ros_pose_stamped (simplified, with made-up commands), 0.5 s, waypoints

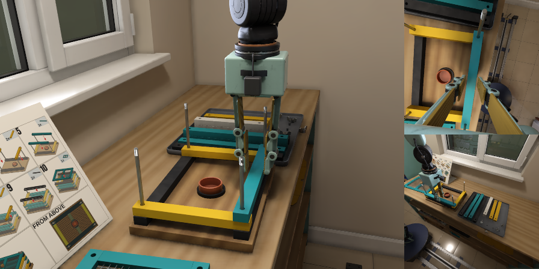R 556 -168 109, 0 0 -100, -85 -53 0, 38. Base. Camera 31 433 492, 71 -60 -37, -66 -75 -5
pose: {position: {x: 0.5558, y: -0.1681, z: 0.1090}, orientation: {x: -0.874, y: 0.485, z: -0.002, w: 0.000}}
gripper: {position: 0.0381}
base: {forward: 0.0000, left: 0.0000, turn_left: 0.000}

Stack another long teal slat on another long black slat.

pose: {position: {x: 0.6166, y: -0.2258, z: 0.2353}, orientation: {x: -0.968, y: 0.253, z: 0.000, w: -0.002}}
